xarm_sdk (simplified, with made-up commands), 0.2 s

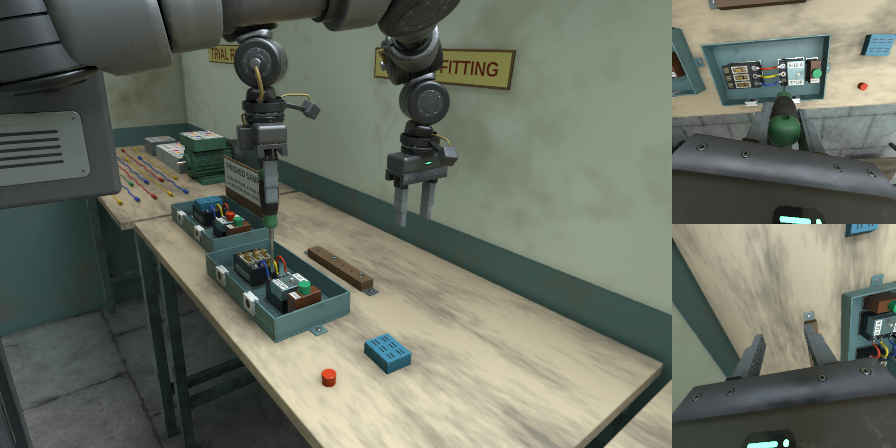R 617 -149 982, 0 0 -100, -100 -7 0, 54. L 370 -54 1040, 1 0 -100, -22 -97 0, 34. Camera 73 -736 1272, 50 78 -36, 85 -53 2
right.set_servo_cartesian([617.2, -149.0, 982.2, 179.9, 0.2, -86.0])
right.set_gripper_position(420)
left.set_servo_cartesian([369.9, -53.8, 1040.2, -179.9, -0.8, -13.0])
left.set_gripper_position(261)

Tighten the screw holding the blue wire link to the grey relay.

right.set_servo_cartesian([618.0, -149.2, 981.8, 179.9, 0.2, -86.0])
left.set_servo_cartesian([369.3, -53.9, 1044.1, -179.8, -0.3, 4.0])
left.set_gripper_position(4)
